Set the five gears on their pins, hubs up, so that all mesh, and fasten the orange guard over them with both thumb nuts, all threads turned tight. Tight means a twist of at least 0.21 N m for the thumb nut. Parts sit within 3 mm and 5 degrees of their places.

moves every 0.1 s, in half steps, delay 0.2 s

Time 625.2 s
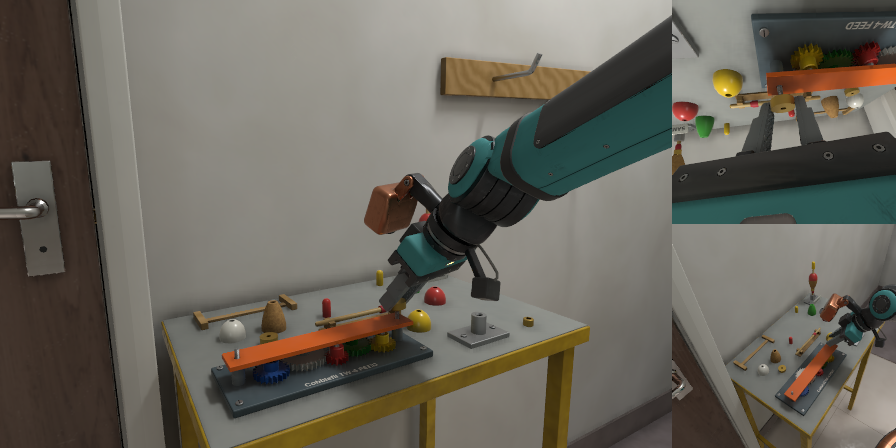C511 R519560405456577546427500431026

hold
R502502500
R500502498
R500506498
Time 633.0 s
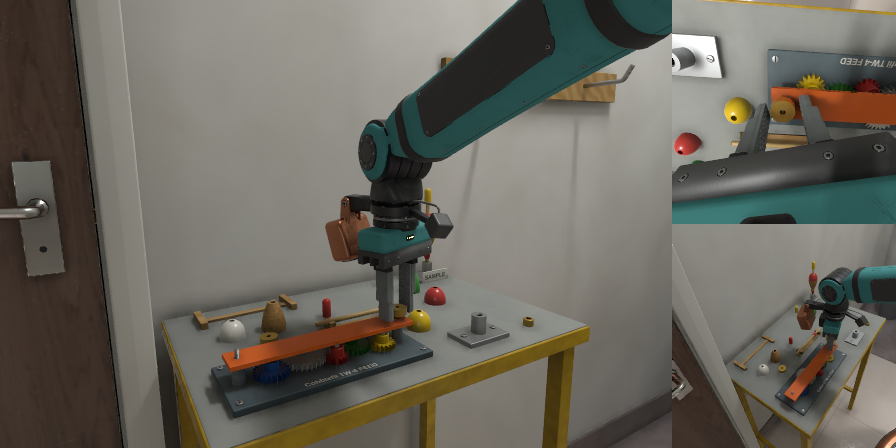C511 R520564403501600500446501416036

R502498500500360502500
R502496498500358500500
R502496498500358500500
R500496498498358500500
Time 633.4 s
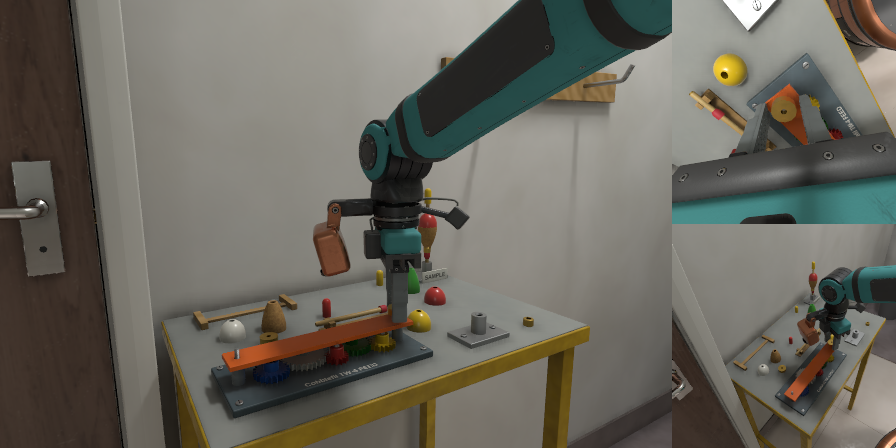C511 R520564403500600500524500403036

R500498498498360500500
R500498498498360500500
R502498498500360500500
R502498498500366500500
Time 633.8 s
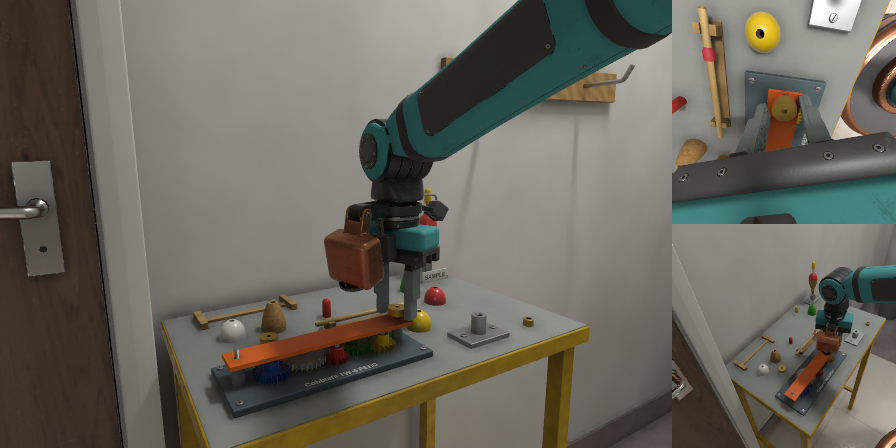C511 R520564403500600500588500452036

R502498500500404500500
hold
hold
R502496498500496500464
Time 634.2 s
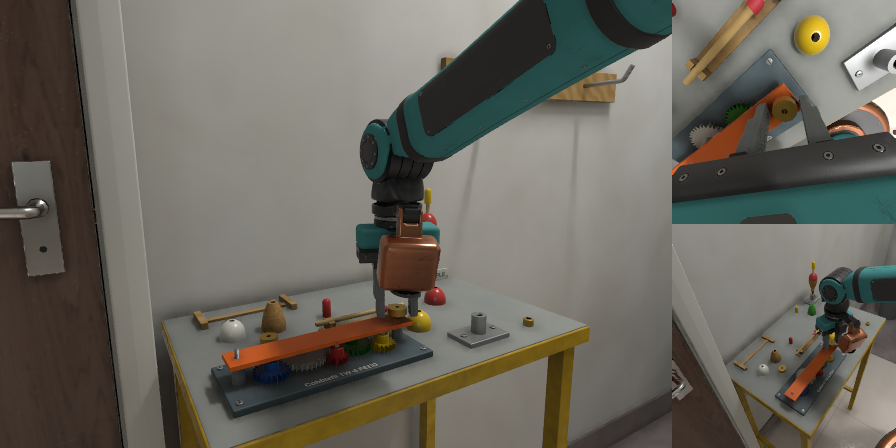C511 R520564403500600500599500512036

hold
hold
hold
R500496498500508500500
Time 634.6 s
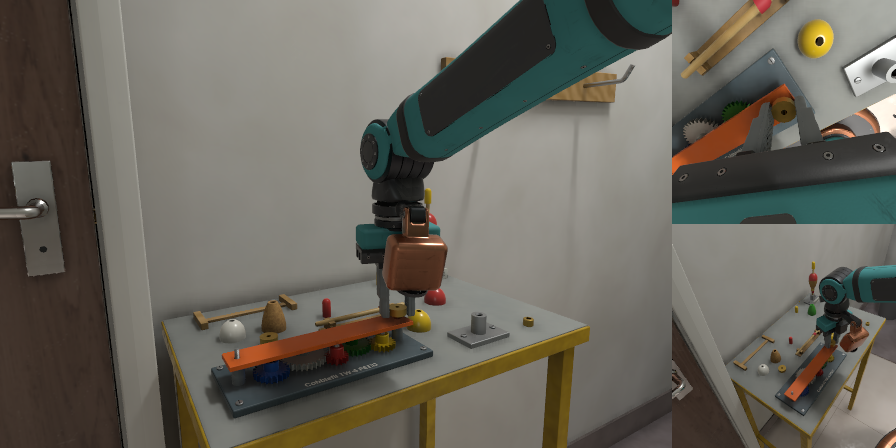C511 R520564403500600500599500513026

R500498498500546500500
R500498498500590500500
R500498498502624500500
R500498498502638500500
R500498498500642500500
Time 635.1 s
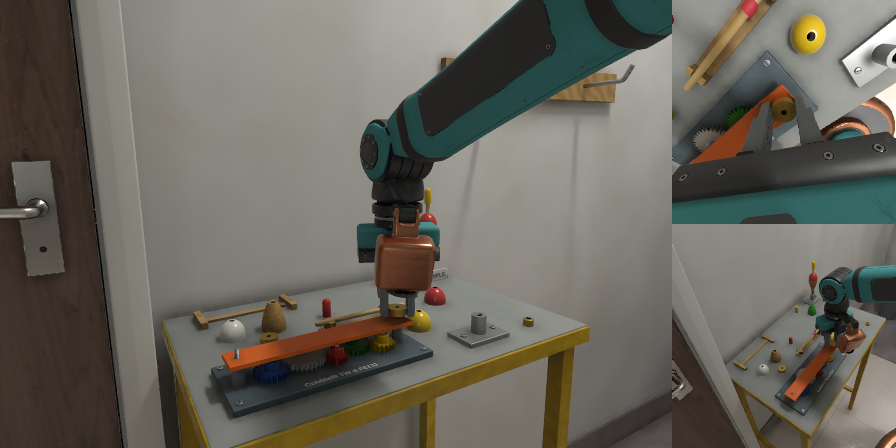C511 R520564403500600500599500483026

R500498498500642500500
R500498498500642500500
R500498498500642500500
R498498498502642500500
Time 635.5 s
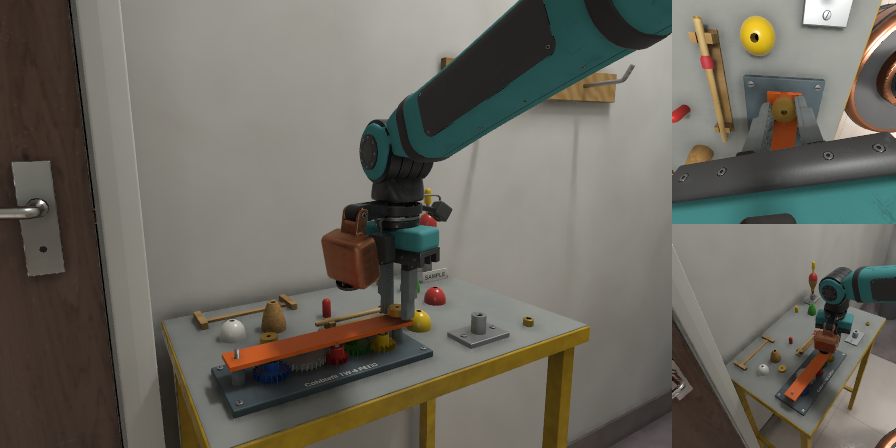C511 R520564403501600500547499411026

R498498498502642500500
R498498498502642502500
R498498498502644502500
R498498498502644502500
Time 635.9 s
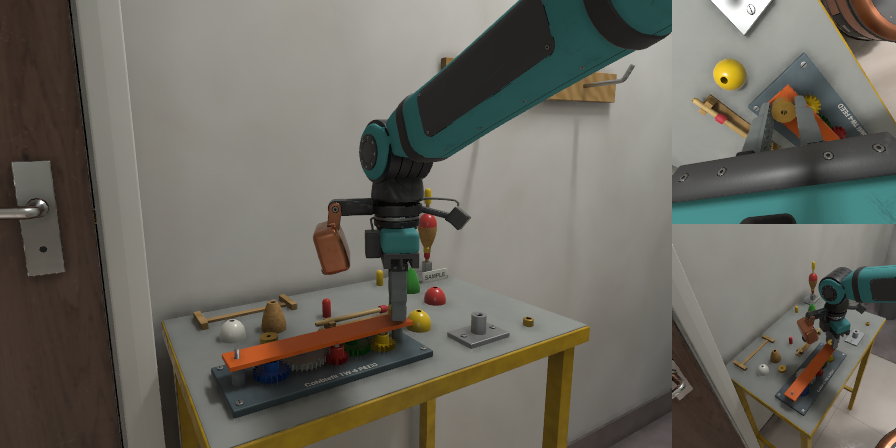C511 R520564403501600499477500403026

R500498498502644500500
R500498498502642500500
R500498498502642500500
R500498498502642500500
